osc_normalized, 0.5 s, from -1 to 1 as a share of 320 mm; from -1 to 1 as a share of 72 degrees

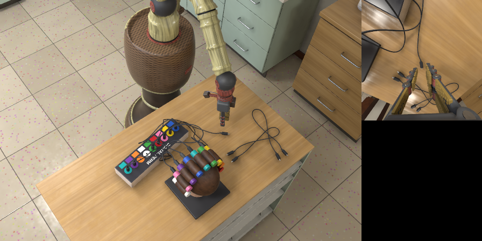R 574 -262 964, 8 3 -100, -36 93 0, 24. Base. Camera 959 -1203 2437, -31 46 -83, 81 58 2

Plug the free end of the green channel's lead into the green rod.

[0.022, 0.003, -0.155, -0.019, 0.035, 0.086, 0.64, 0.000, 0.000, 0.000]
